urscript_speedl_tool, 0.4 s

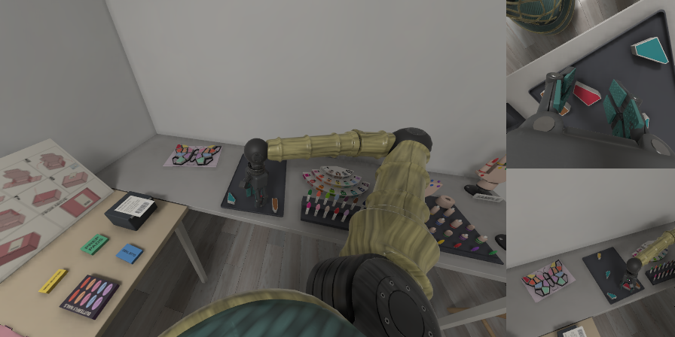R 11 541 482, 0 100 0, -54 0 84, 61. Base. Head -39 39. Camera 1388, 0 62 78, 100 0 0

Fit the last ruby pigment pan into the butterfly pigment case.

speedl(in_tool([-0.001, 0.000, 0.010, 0.01, -0.01, 0.00]), a=5)
rq_move(116)
set_base([0.000, 0.000, 0.000])
set_head([0.00, 0.00])
